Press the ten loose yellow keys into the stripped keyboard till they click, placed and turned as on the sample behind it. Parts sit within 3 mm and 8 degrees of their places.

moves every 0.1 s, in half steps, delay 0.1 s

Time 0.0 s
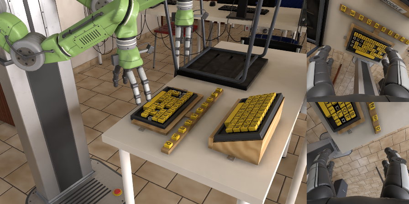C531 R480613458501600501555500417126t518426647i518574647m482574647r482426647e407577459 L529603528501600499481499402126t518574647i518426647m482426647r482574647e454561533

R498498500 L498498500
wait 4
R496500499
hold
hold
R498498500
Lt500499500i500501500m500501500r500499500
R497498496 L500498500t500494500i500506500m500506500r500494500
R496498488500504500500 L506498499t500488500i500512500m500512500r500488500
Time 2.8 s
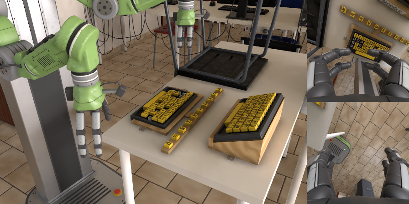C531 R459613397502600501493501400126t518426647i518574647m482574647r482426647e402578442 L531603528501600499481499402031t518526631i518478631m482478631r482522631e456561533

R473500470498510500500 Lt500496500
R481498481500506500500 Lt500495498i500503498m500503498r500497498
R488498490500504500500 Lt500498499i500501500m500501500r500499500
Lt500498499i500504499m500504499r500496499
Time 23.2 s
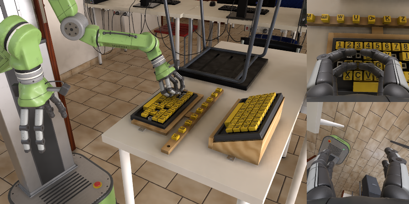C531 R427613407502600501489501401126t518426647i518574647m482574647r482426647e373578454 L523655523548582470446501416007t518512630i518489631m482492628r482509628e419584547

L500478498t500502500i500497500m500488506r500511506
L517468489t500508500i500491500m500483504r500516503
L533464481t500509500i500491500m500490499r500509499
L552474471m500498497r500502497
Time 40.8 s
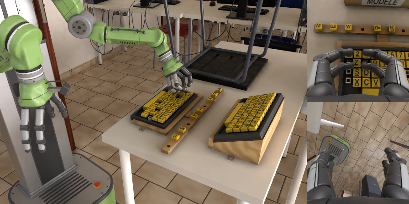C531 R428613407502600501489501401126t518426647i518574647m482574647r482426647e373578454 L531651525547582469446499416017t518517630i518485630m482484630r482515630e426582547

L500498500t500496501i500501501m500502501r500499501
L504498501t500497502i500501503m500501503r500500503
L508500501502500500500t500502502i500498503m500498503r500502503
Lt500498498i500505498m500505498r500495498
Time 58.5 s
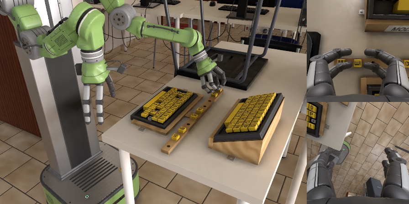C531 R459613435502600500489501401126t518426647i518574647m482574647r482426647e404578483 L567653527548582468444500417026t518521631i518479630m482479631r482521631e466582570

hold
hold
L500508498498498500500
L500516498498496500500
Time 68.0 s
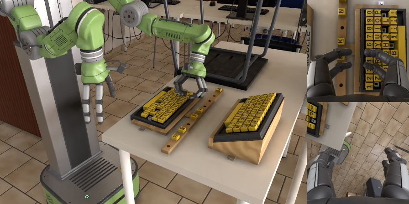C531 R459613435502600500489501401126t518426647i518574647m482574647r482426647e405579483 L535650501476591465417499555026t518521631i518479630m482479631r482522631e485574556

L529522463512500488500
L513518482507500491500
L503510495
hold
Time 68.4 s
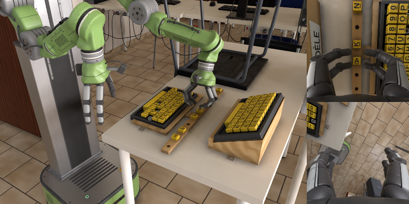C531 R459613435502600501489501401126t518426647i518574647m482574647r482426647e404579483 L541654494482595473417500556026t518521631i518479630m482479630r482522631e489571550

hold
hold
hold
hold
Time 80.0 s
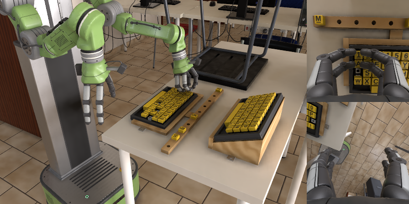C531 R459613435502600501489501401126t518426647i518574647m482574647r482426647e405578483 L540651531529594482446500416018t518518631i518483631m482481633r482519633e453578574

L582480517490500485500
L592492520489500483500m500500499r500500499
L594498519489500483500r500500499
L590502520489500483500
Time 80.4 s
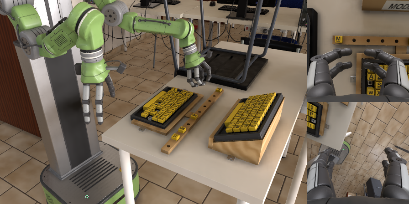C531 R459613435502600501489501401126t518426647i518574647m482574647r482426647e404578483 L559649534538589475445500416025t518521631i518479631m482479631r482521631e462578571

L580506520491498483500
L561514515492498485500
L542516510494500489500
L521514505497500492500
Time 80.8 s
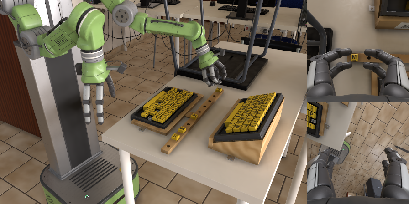C531 R459613435502600500489501401126t518426647i518574647m482574647r482426647e404578483 L573652537546583470445500416025t518521631i518479631m482479631r482521631e471579571

L507506503
L498504500
hold
hold
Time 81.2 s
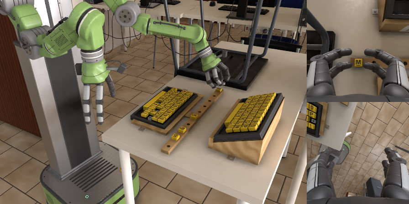C531 R459613435502600501489501401126t518426647i518574647m482574647r482426647e404578483 L574653538548582469446500416025t518521631i518479631m482479631r482521631e471579571

hold
L500506500498500498500
L502514498
L500516498
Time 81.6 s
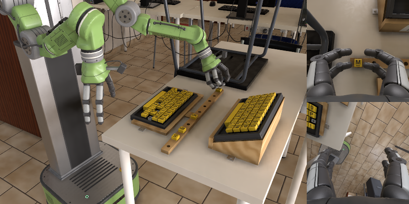C531 R459613435502600501489501401126t518426647i518574647m482574647r482426647e404578483 L574655537548582469446500416025t518521631i518479631m482479631r482521631e472579571

L498514498t500497500i500503500m500503500r500497500
L500508500t500495500i500505500m500505500r500492500
Li500505500m500505500r500495500
Lt500497500i500505500m500505500r500495500
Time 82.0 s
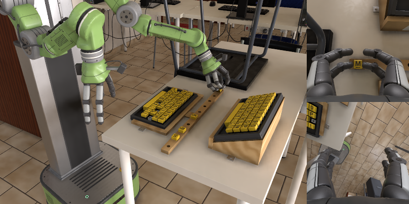C531 R459613435502600501489501401126t518426647i518574647m482574647r482426647e404578483 L575657537548582469446500416016t518516631i518484631m482483631r482516631e473579571

Lt500497500i500505500m500501500r500499500
L496500501i500505500r500499500
Lt500497500i500503500m500500499
Lt500501499i500501499m500503498r500497498
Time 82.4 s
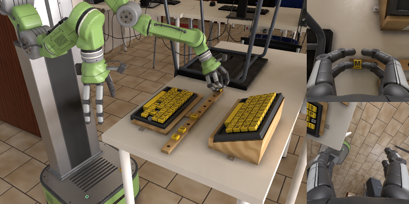C531 R459613435502600501489501401126t518426647i518574647m482574647r482426647e404578483 L574657537548582469446500416008t518513631i518489631m482483631r482516631e473579571

L498498500t500499498i500504497m500507497r500493497
L498492500t500496497i500508495m500511495r500489495
L498486500t500494496i500510494m500514493r500486493
L498478500i500507496r500486492
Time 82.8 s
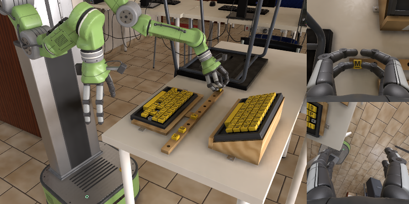C531 R459613435502600501489501401126t518426647i518574647m482574647r482426647e404578483 L574655537548582469446500416000t518509627i518496626m482483631r482516631e472579571

L496472499t500498499
L480468487t500500501i500500501m500512495r500489494
L455470473t500504503i500494504m500505498r500495498
L430472456r500496498
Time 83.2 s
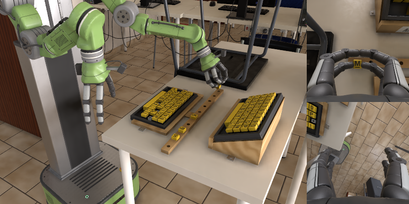C531 R459613435502600500489501401126t518426647i518574647m482574647r482426647e404578483 L568649533548582469446500416002t518511629i518494628m482483631r482516631e467579571

L414476445t500502501i500497502m500507497r500494497
L405482438t500497498i500504497m500511494r500489494
L403488437t500495497i500508495m500514492r500486492
L405492438
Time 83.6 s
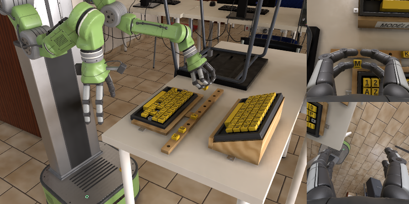C531 R459613435502600501489501401126t518426647i518574647m482574647r482426647e404578483 L552646522549582469446501416000t518510628i518495626m482483631r482516631e453579574

L405494438i500504498
L405496438t500502501i500497502m500509496r500492496
L405496438t500504502i500494503m500505498r500496498
L405498438t500504502i500494503
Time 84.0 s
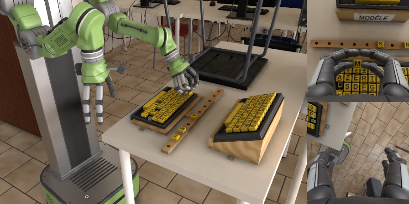C531 R459613435502600501489501401126t518426647i518574647m482574647r482426647e405578483 L532645509549582469446501416001t518511628i518494627m482483631r482516631e445578579

L403500438t500499500i500500499m500509496r500491496
L405502438t500495497i500507496m500513492r500487492
L405506438498502502500m500514492r500486492
L409508440
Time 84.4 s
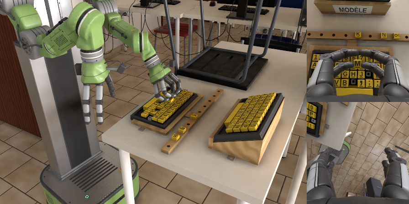C531 R459613435502600501489501401126t518426647i518574647m482574647r482426647e405578483 L510646494549582469446500416000t518509627i518496626m482484631r482516631e446578582

L416512445t500500501i500501500m500512494r500488494
L432516456t500504502i500494503m500505497r500495497
L451520471i500494503m500504498r500496498
L473516484t500502501i500497502m500506497r500494497
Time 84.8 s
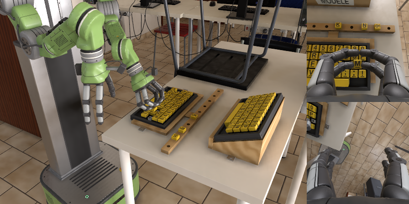C531 R459613435502600501489501401126t518426647i518574647m482574647r482426647e405578483 L498649486549582469446500416005t518513629i518492628m482484631r482516631e449579578

L489510494t500497498i500504498m500511494r500489494
Lt500495497i500508495m500514492r500486492
Li500507496
Lt500498499i500504498
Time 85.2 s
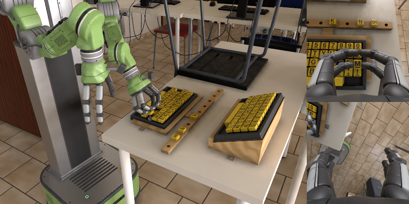C531 R459613435502600501489501401126t518426647i518574647m482574647r482426647e404578483 L497650485548582468445500416000t518509627i518496626m482484631r482516631e449579577

Lt500502502i500497502m500508496r500492496
L498500502t500504503i500494504m500504498r500496498
L500506500t500504502i500494503
L500512500502502500500t500496497i500505496m500514492r500486492
L500512500t500488492i500517487m500524484r500476484
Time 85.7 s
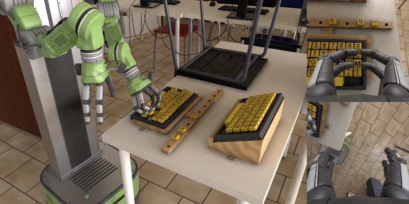C531 R459613435502600501489501401126t518426647i518574647m482574647r482426647e404578483 L497651485548582468445500416005t518513629i518492629m482484631r482516631e449579577

L498510502t500485489i500522483m500529478r500471478
L498508500t500490494i500515489m500528480r500472480
L500506500t500494497i500511493m500523485r500477485
L500512502t500499500i500505497m500517491r500482490
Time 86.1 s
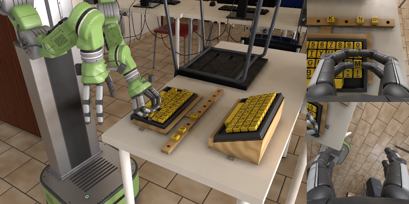C531 R459613435502600501489501401126t518426647i518574647m482574647r482426647e404578483 L497653485548582469445500417000t518508626i518496626m482484631r482516631e449579576

L502516502t500503501i500499500m500511494r500488494
L503520504t500507503i500493503m500505498r500495498
L501520504t500506503i500492503m500504498r500496498
L499514506t500506502i500491503m500502499r500498498
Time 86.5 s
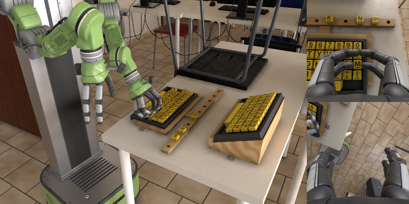C531 R459613435502600501489501401126t518426647i518574647m482574647r482426647e405578483 L498655484548582468445500417003t518513628i518493627m482484630r482517631e450580575

L497508507t500506502i500490503m500498501r500502500
L497504507t500507501i500489502m500495502r500505501
L497500507i500491501r500505501
L497498507i500495500m500494502r500504501
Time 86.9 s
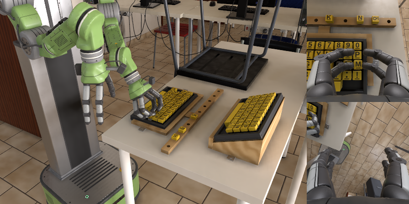C531 R459613435502600501489501401126t518426647i518574647m482574647r482426647e405578483 L498655484547582469445500417023t518520630i518481631m482483629r482519630e449580576

Lm500494502r500502500
L499498504m500495502
L498498502t500499500m500496502
L498492502r500499500
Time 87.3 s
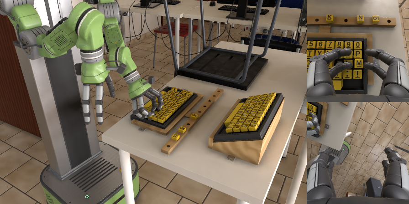C531 R459613435502600501489501401126t518426647i518574647m482574647r482426647e404578483 L497654485548582469445500417028t518522630i518478631m482478630r482522631e449580576

L500488500t500496500i500503500m500501501r500497500
L500484500t500495500i500505500m500505499r500495500
L500482500m500506499r500495500
Lt500500499i500502499m500504498r500497499
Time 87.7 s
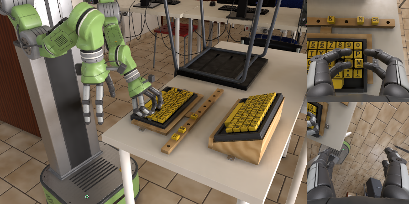C531 R459613435502600501489501401126t518426647i518574647m482574647r482426647e405578483 L497652485548582469445500417019t518517630i518482631m482480631r482518631e449579577

Lt500495497i500510495m500511495r500490495
Lt500502500i500501500m500501500r500499500
Lt500497499i500507498m500507498r500493498
Lt500500502i500499503m500500503r500500503
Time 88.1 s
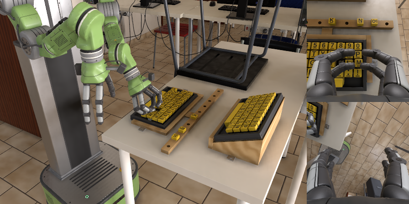C531 R459613435502600501489501401126t518426647i518574647m482574647r482426647e404578483 L497651485548582469445500417013t518516629i518487629m482486629r482513629e449579577

L500500498t500496502i500502502m500502502r500499502
L501502494498498500500t500499502i500498502m500498502r500502502
Lt500498499i500504499m500504499r500496499
L500502498t500498500i500501500m500501500r500499500
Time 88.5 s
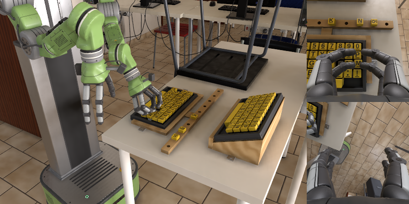C531 R459613435502600501489501401126t518426647i518574647m482574647r482426647e404578483 L498652484548582468445500416009t518513631i518488630m482487631r482512631e449579576

L500504500t500497498i500504498m500504498r500496498
L500506502t500499500i500499500m500499500r500501500
L501510504i500499501
L499514506m500499501r500502501
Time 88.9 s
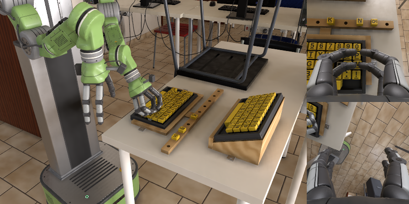C531 R459613435502600501489501401126t518426647i518574647m482574647r482426647e404578483 L498653484548582468445500416005t518511630i518490630m482489630r482510630e449579575

L499518508
L498522511
L498524512m500500502
L498524512
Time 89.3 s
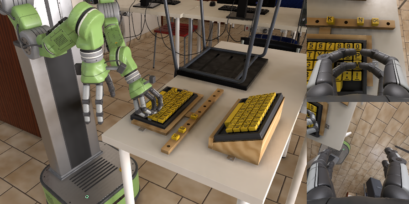C531 R459613435502600500489501401126t518426647i518574647m482574647r482426647e405578483 L498655485548582468445499416007t518511630i518489631m482490629r482511629e449580576

Lm500498503r500501503
hold
Lm500498504
Lm500497504r500502504
L499514508
L499498506m500497504
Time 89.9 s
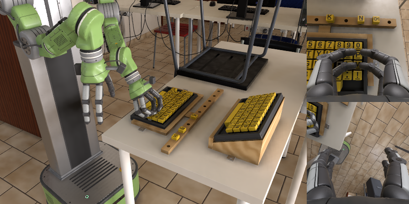C531 R459613435502600501489501401126t518426647i518574647m482574647r482426647e405578483 L498655485547582468445499416007t518511630i518489631m482490629r482511630e449580576

L502482502t500503501i500497500m500493504r500506504
L515470490t500509501i500491500m500486503r500512503
L530464475t500509500i500491500m500490499r500510499
L549472462500500500500m500495498r500505498
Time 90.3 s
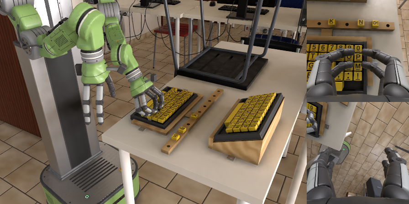C531 R459613435502600501489501401126t518426647i518574647m482574647r482426647e405578483 L502649482548582468445500416023t518520631i518481631m482478632r482521632e450579574

L563484453502500502500m500500498
L571492448r500500499
L571500448
L567506451500498500500
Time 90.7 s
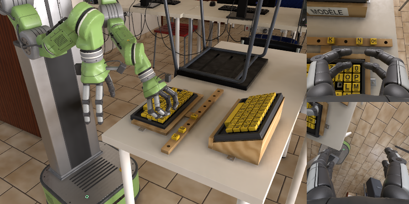C531 R459613435502600501489501401126t518426647i518574647m482574647r482426647e404578483 L517649471547583470445500416026t518521630i518479631m482479631r482521631e456578560

L562510458500498502500
L548514468
L531518477
L515514490500500500500
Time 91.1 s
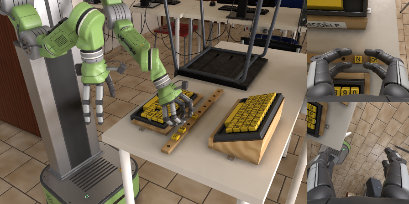C531 R459613435502600501489501401126t518426647i518574647m482574647r482426647e404578483 L526652464546584470446500416026t518521630i518479631m482479631r482521631e463576549

L506508497
hold
hold
hold
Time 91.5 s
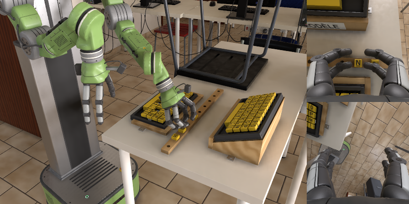C531 R459613435502600501489501401126t518426647i518574647m482574647r482426647e404578483 L527653464546584470446500416026t518521630i518479631m482479631r482521631e464576548

L498506500500502500500
L498516500500504500500
L498518500
L498514502t500497500i500503499m500504499r500497499
